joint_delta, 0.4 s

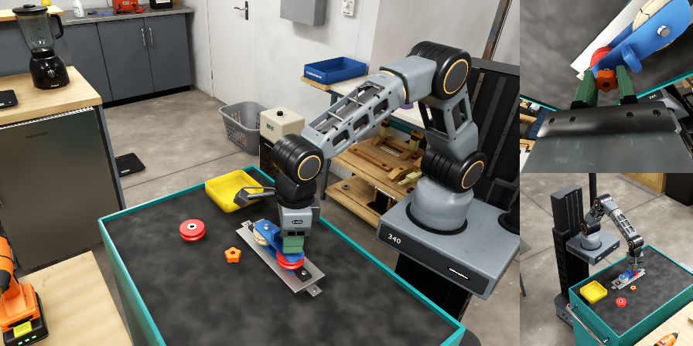R joints 14 26 89 0 65 -153, 537 -114 79, 1 0 -100, -65 -76 0, 32. Torso joints 503. Base. Camera 975 249 598, -59 -61 -54, -72 69 0

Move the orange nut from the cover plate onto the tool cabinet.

R501500493501508505468 B500500500
